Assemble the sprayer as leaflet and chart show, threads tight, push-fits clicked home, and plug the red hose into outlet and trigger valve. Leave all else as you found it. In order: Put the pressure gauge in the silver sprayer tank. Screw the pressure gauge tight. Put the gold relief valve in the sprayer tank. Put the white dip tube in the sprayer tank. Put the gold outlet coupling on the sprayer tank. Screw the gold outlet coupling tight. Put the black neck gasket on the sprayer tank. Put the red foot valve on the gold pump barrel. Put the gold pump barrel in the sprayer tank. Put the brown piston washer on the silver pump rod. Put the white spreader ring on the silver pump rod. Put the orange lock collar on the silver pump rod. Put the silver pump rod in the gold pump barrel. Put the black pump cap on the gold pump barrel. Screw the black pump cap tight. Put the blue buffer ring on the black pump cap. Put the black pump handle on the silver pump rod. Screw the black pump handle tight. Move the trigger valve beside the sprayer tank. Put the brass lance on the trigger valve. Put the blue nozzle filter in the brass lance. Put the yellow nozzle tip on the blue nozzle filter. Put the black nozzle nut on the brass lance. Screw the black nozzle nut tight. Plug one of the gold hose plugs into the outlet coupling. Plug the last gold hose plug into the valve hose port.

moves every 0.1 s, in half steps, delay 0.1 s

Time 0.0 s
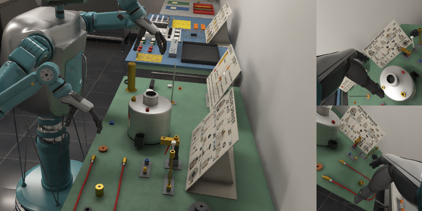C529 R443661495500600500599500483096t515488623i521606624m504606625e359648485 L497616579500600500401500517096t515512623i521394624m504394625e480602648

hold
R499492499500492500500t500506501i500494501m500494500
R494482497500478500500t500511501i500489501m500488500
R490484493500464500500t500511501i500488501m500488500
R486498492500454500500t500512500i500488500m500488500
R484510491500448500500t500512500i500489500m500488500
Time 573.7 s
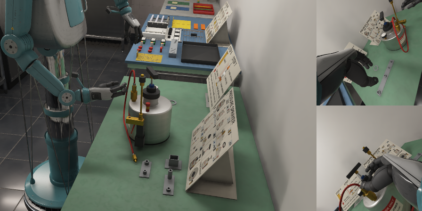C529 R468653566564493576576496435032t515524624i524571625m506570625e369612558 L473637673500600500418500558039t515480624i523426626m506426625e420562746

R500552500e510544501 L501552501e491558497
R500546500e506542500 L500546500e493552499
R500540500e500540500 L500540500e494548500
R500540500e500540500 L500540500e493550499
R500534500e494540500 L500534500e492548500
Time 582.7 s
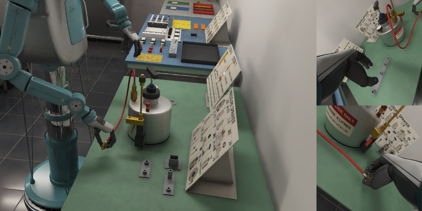C529 R456706533500600500600500495010t516534624i524559625m505559624e369622528 L473655673500600500418500558039t515480624i523426626m506426625e416584746

hold
R500496503 L499498499
R503462503504502498500 L502490483
R507426501511504494500 L506482464
R514422505528506485500 L502490442
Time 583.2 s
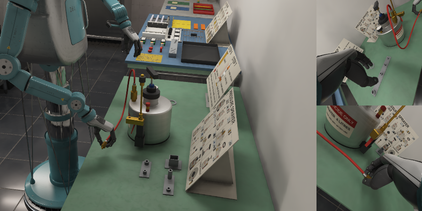C529 R456703533501600501600500494010t515534624i524558625m505559624e368622527 L473654672500600500418500558039t515480624i523426626m506426625e417585746

R523438513546512475500 L496504425
R529448516556514470500 L486514418
R532452519558516470500 L481514421
R533452517558518470500 L486508448
R532454516560518468500
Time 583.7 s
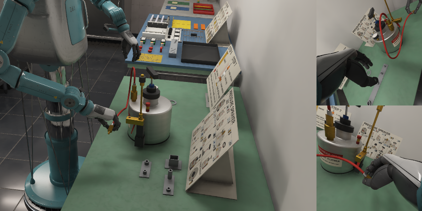C529 R463686539523589539597484480010t515534624i524558625m505559624e366613514 L472654653500600500418500558039t515480624i523426626m506426625e422601734

R529456513558518470500
R529456513560518471500
R530456520560516471500
R530456523560516471500
R532458524560516471500i497487495m500490496
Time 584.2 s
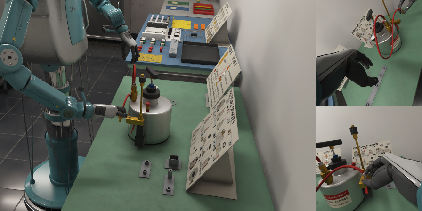C529 R472672544552548571585478453010t515533624i524558625m505559624e380607503 L471655651500600500418500558039t515480624i523426626m506426625e422603732

R532464524559514473500 L500502500
R525496518543512480500
R514532511527508489500
R506532505
R502514504
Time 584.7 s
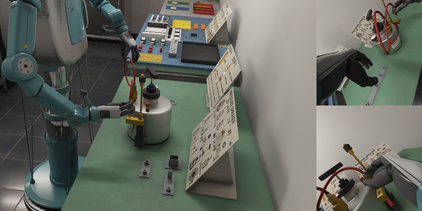C529 R480667549565503576575486436010t515534624i524558625m506559625e388618515 L471655651500600500418500558039t515480624i523426626m506426625e422603732

hold
R500500500500500500500
hold
R500500500
hold
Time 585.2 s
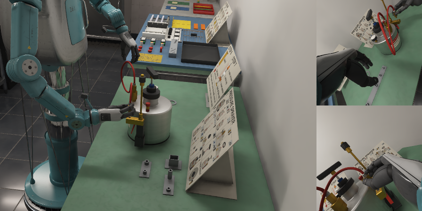C529 R480669550565502576575486435010t515534624i524558625m506559625e389619517 L471655651500600500418500558039t515480624i523426626m506426625e422603732

hold
hold
hold
hold
hold
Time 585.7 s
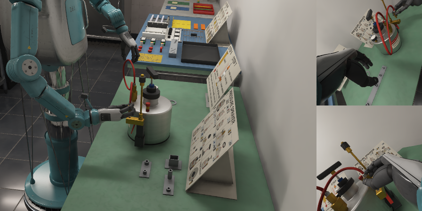C529 R480669550565502576575487435010t515534624i524558625m506559625e389619517 L471655651500600500418500558039t515480624i523426626m506426625e422603732

hold
hold
hold
hold
hold
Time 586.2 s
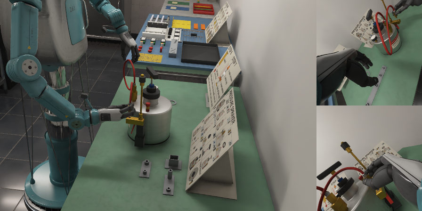C529 R480669550565502576575487435010t515534624i524558625m506559625e389619517 L471655651500600500418500558039t515480624i523426626m506426625e422603732

hold
hold
hold
hold
R500506500503500500500
R499512501504500501500
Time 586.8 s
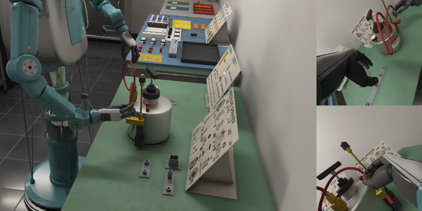C529 R480669550565502576575486435010t515534624i524558625m506559625e389619517 L471655651500600500418500558039t515480624i523426626m506426625e422603732

R499514501504500501500
R500514503504500501500
hold
R500502500
hold
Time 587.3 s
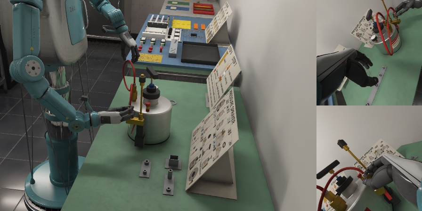C529 R480672550565500576575489435010t515534624i524558625m506559625e391620520 L471655651500600500418500558039t515480624i523426626m506426625e422603732

hold
R500506500
R500514500
R500516500
R499514501
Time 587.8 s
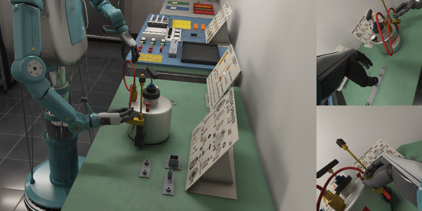C529 R480673550565500576575489435010t515534624i524558625m506559625e391621521 L471655651500600500418500558039t515480624i523426626m506426625e422603732

hold
hold
R500504500
hold
hold
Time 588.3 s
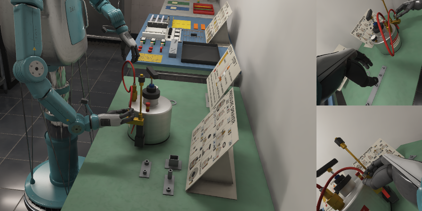C529 R480674550566500576575489435010t515534624i524559625m506559625e393622522 L471655651500600500418500558039t515480624i523426626m506426625e422603732

hold
R499506501
R499508501
R497510500
R497512500
R496514502
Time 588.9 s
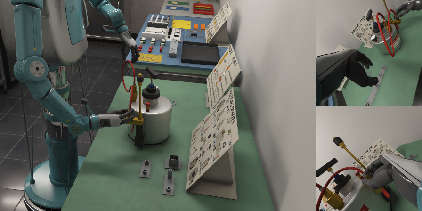C529 R479675550565500576575489435010t516534624i524559625m506559625e393622523 L471655651500600500418500558039t515480624i523426626m506426625e422603732

R496514502
R496518502500500503500
R494520503i497485494
R493522502
R493526502t501524490i497486495m500488494
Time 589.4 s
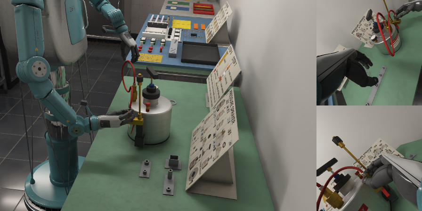C529 R479676550566498575575489435010t518535624i525560626m506560625e394623525 L471655651500600500418500558039t515480624i523426626m506426625e422603732

R492528503
R492528503
R490526502
hold
hold
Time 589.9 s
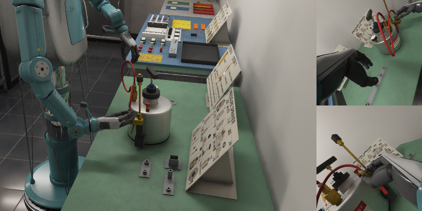C529 R478679551566499575575489435010t521537623i526561626m507562626e396624528 L471655651500600500418500558039t515480624i523426626m506426625e422603732

L500498500
hold
hold
hold
hold
hold
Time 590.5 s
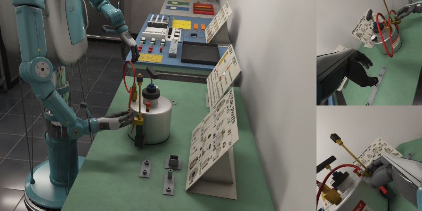C529 R479679551566499575575489435011t521537623i525563626m507562626e396624528 L471655651500600500418500558039t515480624i523426626m506426625e422603732

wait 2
R497506500t498512495i498491497m499492496
R500502500t500501500i500499500m500499500
Rt500499500i500501500m500501500
R499500501t500499500i500502500m500502500
R500494500t500499500i500502500m500502500
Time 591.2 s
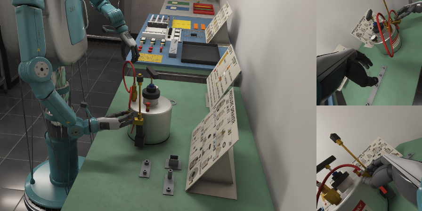C529 R479679550566500576575490435014t522534624i526564627m507563626e395624527 L471655651500600500418500558039t515480624i523426626m506426625e422603732

R500488497t500498500i500502500m500502500
R498486496t500497500i500503500m500503500
R498486496t499498500m500501500
R500486497t497498500i499500499
R498486496t496498500m500499499
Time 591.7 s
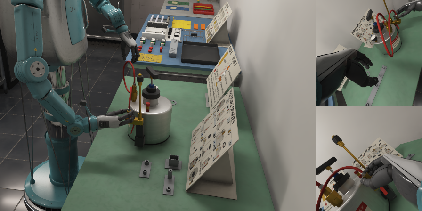C529 R478676550566500576575490435020t521532624i526568627m507566626e393622524 L471655651500600500418500558039t515480624i523426626m506426625e422603732

R500492497t496498500i499498499
Rt497498501
Rt498499501i499499500
Ri499499500
Rt499500500
R497502500
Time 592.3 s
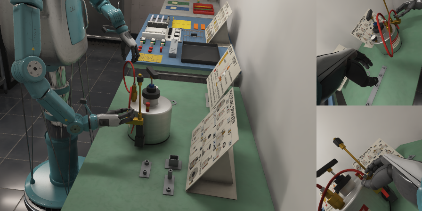C529 R478674549566500576575490435021t516529625i524565626m507565625e391621522 L471655651500600500418500558039t515480624i523426626m506426625e422603732

R496504499
hold
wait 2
Rt500505500i500494500m499495500
hold
Ri500494500
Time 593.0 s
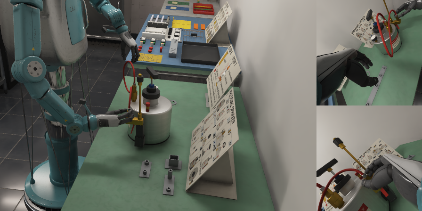C529 R478675549566500576575490435019t516530624i524564626m507564625e391622522 L471655651500600500418500558039t515480624i523426626m506426625e422603732

Rt499500500i500494500m500501500
Rt500505498i500497499m500498499
Rt501517495i499492497m500492497
Rt503528489i497488495m499487495
Rt503529487i497486494m499487494
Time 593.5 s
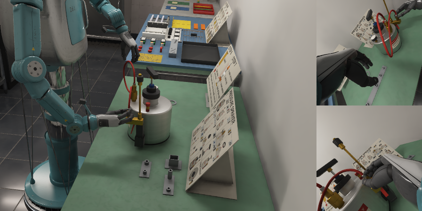C529 R478675549566500576575490435012t515533624i524558626m506561625e391622522 L471655651500600500418500558039t515480624i523426626m506426625e422603732

Rt503529488i497485494m499486494
Rt503528488
hold
Rt503529487m500485493
hold
R501502499
R500502497
R498504496
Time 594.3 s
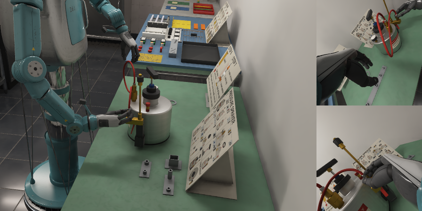C529 R478675549566500576575490435010t516535624i524558626m507560625e391622522 L471655651500600500418500558039t515480624i523426626m506426625e422603732

R498506496
R497510497
R496512499
R496514499
R494518500
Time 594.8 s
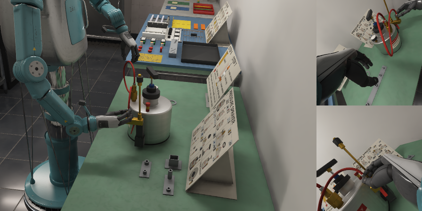C529 R478676549566499576575489435010t517535624i524558626m507560625e392622523 L471655651500600500418500558039t515480624i523426626m506426625e422603732

R494520500
R493520502
R496518502
hold
hold
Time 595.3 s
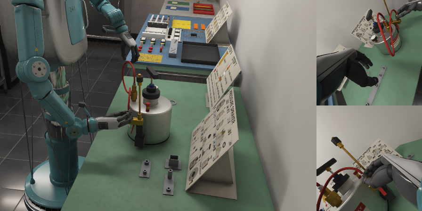C529 R477677549566498575575489435010t519535624i525559626m508561625e394623525 L471655651500600500418500558039t515480624i523426626m506426625e422603732

R494514500t499528488i496483494
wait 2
R494508500
R496502502
R497496500
R499492501
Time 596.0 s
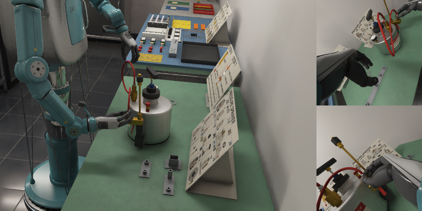C529 R477677549566499575575490435010t518535624i525559626m507561626e393623524 L471655651500600500418500558039t515480624i523426626m506426625e422603732

R499492501
hold
hold
hold
hold
R499502499
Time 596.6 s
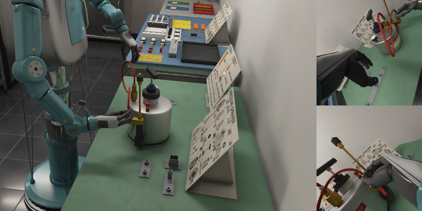C529 R477676549566500576575490435010t516535624i524558626m507561626e392622523 L471655651500600500418500558039t515480624i523426626m506426625e422603732

R499506499
hold
hold
hold
hold
Rt500522491i498488495m498488494
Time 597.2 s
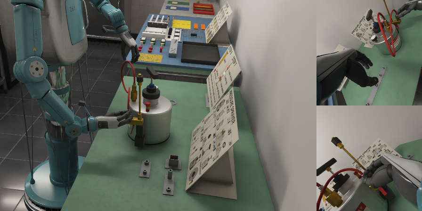C529 R477677549566500576575490435010t516535624i525558626m507561626e392622524 L471655651500600500418500558039t515480624i523426626m506426625e422603732

Rt500508498i499496499m499496499
Rt500499500i500501500m500501500
Rt500499500m501501500
Rt500499500i500502500m501502500
Rt500498500i499502500m500502500
Rt500495499i500506499m500505499
Rt499490500i500513499m499509499
Rt499492500i499511499m499506500
Ri499505500m499503500
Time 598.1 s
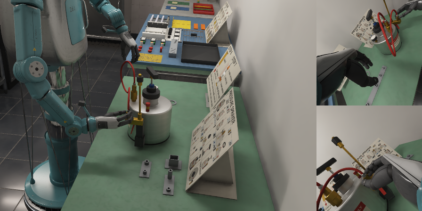C529 R477677549566500576575490435024t516528624i524566626m507568625e392622524 L471655651500600500418500558039t515480624i523426626m506426625e422603732

Ri500499500
hold
R499500499
R487500485
R472500468
R466500460
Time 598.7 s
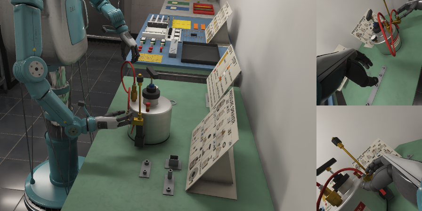C529 R476677547566500576575490435033t515523624i524571626m506571626e392622523 L471655651500600500418500558039t515480624i523426626m506426625e422603732

R465500459
R465500461
R465500461
R465498461
R468500464
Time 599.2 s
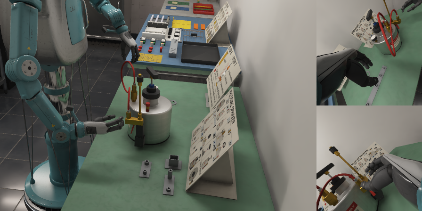C529 R467677537565500576575490435033t515523624i524571626m506571626e387619518 L471655651500600500418500558039t515480624i523426626m506426625e422603732

R481500477
hold
hold
hold
hold
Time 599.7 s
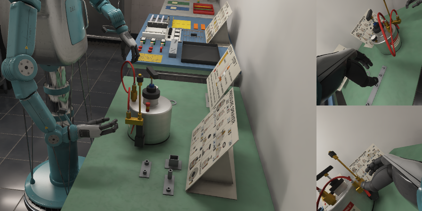C529 R462677532565500576575490435033t515523624i524571626m506571626e385618517 L471655651500600500418500558039t515480624i523426626m506426625e422603732

hold
hold
hold
hold
hold
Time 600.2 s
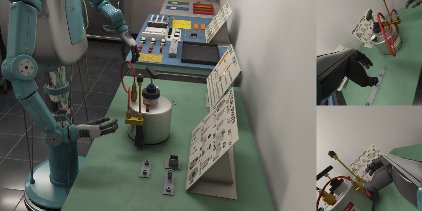C529 R462677532565500576575490435033t515523624i524571626m506571626e385618517 L471655651500600500418500558039t515480624i523426626m506426625e422603732

done
